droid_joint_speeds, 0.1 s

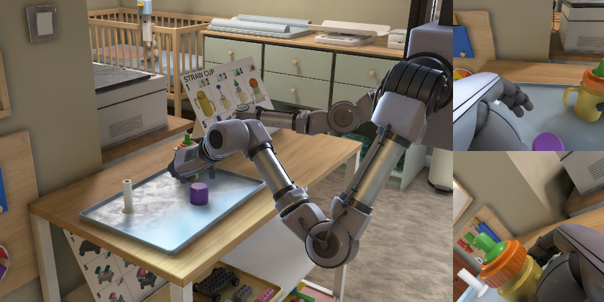R joints 49 -21 39 60 -51 0, 658 182 63, -22 93 -28, 97 23 0, 51, tips 15 15 124, 24 80 126, 5 80 125, -14 80 122, -34 75 110. L joints 8 26 123 28 -79 53, 529 307 101, 24 -50 -83, -90 -43 0, 69, tips 15 -5 125, 24 -89 125, 5 -89 126, -11 -40 66, -27 -38 59. Torso joints 402. Base. Camera -207 1194 631, 54 -75 -38, -81 -59 1

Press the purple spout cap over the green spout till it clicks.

[0.01, 0.01, -0.02, 0.01, 0.00, -0.01, 0.63, 0.012, 0.001, -0.001, 0.000, 0.000, 0.000, 0.000, 0.000, 0.000, 0.000, 0.000, 0.000, 0.000, 0.000, 0.000, -0.06, -0.09, -0.02, -0.16, -0.01, 0.08, 0.28, 0.000, 0.000, 0.000, 0.000, 0.000, 0.000, 0.000, 0.000, 0.000, 0.000, 0.000, 0.000, 0.000, 0.000, 0.000, 0.000, 0.000, 0.000, 0.00]
